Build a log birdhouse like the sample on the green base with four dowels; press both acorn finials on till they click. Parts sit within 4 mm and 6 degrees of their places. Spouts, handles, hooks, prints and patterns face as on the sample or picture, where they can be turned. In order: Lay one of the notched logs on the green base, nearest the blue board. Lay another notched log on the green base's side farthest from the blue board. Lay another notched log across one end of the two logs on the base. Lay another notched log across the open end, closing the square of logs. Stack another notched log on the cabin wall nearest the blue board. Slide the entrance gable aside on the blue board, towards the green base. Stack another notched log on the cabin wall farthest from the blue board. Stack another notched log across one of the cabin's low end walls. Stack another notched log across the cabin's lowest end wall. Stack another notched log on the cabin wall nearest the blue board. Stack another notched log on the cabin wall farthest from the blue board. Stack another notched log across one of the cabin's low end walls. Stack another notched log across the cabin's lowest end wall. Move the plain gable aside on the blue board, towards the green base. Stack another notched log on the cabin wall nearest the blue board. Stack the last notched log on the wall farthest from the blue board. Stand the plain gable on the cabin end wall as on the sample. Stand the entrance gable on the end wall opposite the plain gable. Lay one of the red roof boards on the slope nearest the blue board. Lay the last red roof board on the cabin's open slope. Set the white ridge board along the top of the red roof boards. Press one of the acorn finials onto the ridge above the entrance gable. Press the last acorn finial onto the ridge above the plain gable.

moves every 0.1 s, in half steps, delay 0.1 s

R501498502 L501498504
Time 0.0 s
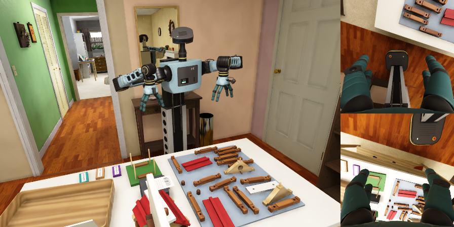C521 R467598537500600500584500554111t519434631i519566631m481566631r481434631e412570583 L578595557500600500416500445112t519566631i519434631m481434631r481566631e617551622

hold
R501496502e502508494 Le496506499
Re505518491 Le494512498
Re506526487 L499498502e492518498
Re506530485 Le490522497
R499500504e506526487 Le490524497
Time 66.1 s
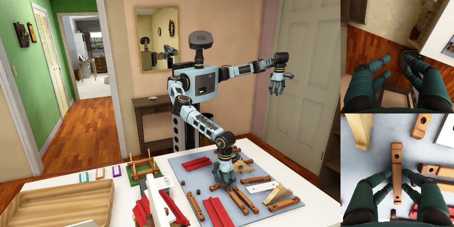C521 R553663439500600500544500410017t519483631i519517631m481517631r481483631e510586499 L668595565500600500420500441027t519522631i519478631m481478631r481522631e666563639

Rt500518492i500471485m500472485r500529485
Rt500528483i500458470m500459470r500542470
Rt500530481i500456466m500457467r500544466
Rt500529482
Rt500528483r500543467
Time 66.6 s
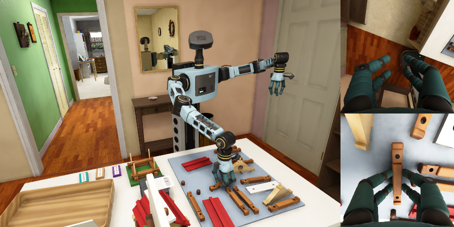C521 R553663439500600500544500410013t519486630i519515631m481515631r481485630e510586499 L668595565500600500420500441027t519522631i519478631m481478631r481522631e666563639

Rm500457467
R499490502
R499474502
R483454508500494500500
R455436519500480500500e419454492
R420428534500464500500
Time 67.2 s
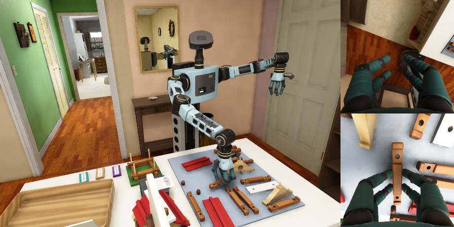C521 R550656440500600500549500413013t519486630i519515631m481515631r481485630e505583498 L668595565500600500420500441027t519522631i519478631m481478631r481522631e666563639

R383434548500448500500
R359442558502438501500
R348448561502432499500
R345450563502430501500
R345452565502428501500
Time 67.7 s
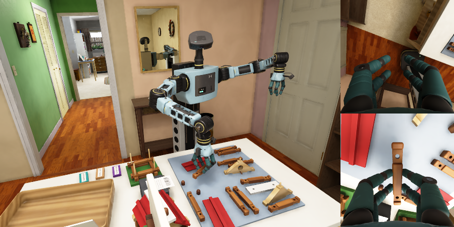C521 R525645449500600499578499438013t519486630i519515631m481515631r481485630e473575504 L668595565500600500420500441027t519522631i519478631m481478631r481522631e666563638

R345452563502428501500
R345454565502428501500
R343458564502428501500
R341466564501426502500
R341476564501426502500e422504609
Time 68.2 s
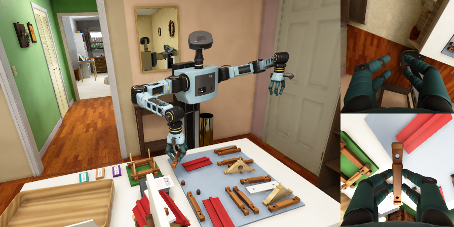C521 R494637462501600499598499482013t519486630i519515631m481515631r481485630e448573523 L668595565500600500420500441027t519522631i519478631m481478631r481522631e666563638

R344486562501428502500e435506608
R357492560501434502500e447510601
R375498552501442502500
R401500543502454501500
R429500530502466501500
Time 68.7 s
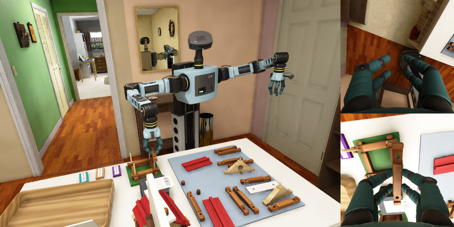C521 R467635472500600500597500526013t519486630i519515631m481515631r481485630e438574543 L668595565500600500420500441027t519522631i519478631m481478631r481522631e666563638

R455498519502478501500
hold
R490498506499496502500
hold
hold
